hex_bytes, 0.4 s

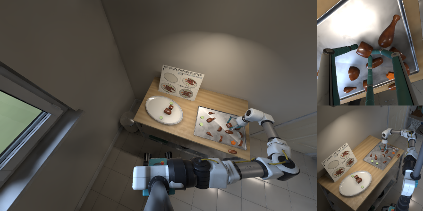R 679 1012 324, 0 100 0, 23 0 -97, 35, tips 0 -49 199, 10 6 200, -10 6 200. Base. Camera 1036, -1 87 49, 100 1 0

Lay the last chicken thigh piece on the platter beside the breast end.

800800800800800800E6280087F7F67F77EA7FC80F7EC802800800800
